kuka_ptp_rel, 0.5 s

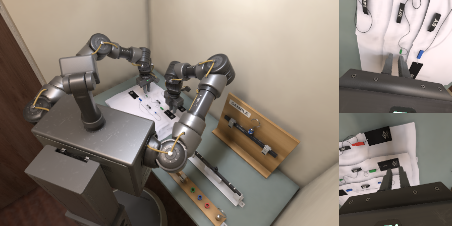R joints 111 15 -123 107 -58 12 31, 495 -131 77, 0 0 -100, -51 -86 0, 19. L joints 104 -2 -132 69 -54 28 -135, 615 81 46, 0 0 -100, -87 49 0, 16. Torso joints 720. Base. Camera -272 -349 1005, 61 19 -77, 33 -94 3

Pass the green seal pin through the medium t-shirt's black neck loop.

R: PTP_REL {A1 0.46, A2 0.07, A3 0.38, A4 1.43, A5 -0.20, A6 -0.53, A7 1.22}
L: PTP_REL {A1 0.71, A2 0.91, A3 0.77, A4 2.40, A5 -0.08, A6 -1.32, A7 1.00}
SET_base({forward -11.0, left 0.0, turn_left 0.43})
